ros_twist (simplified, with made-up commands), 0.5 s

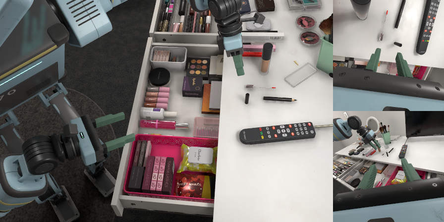R 442 156 958, 21 96 -16, 98 -21 0, 60. L 427 566 859, 38 -1 -92, 71 -64 30, 38. Camera 962 -23 1748, -50 30 -81, 61 79 -9

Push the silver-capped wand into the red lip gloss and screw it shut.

right_twist: {linear: {x: 0.000, y: 0.000, z: 0.000}, angular: {x: 0.00, y: 0.00, z: 0.00}}
right_gripper: {position: 0.060}
left_twist: {linear: {x: 0.042, y: 0.036, z: -0.059}, angular: {x: 0.43, y: 0.29, z: -0.11}}
left_gripper: {position: 0.038}
